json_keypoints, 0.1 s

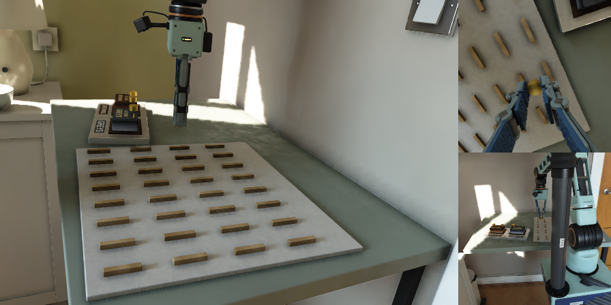R 504 92 96, 0 0 -100, 34 94 0, 20. Base. Camera 195 -588 319, 50 78 -37, 86 -50 11
{"arm": {"points": [504.3, 92.5, 216.1, 497.7, 73.3, 96.1, 511.2, 111.0, 96.0]}, "base": [0.0, 0.0, 0.000]}

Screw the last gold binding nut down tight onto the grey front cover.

{"arm": {"points": [483.5, 140.2, 216.1, 483.0, 123.7, 96.0, 483.4, 158.0, 96.2]}}
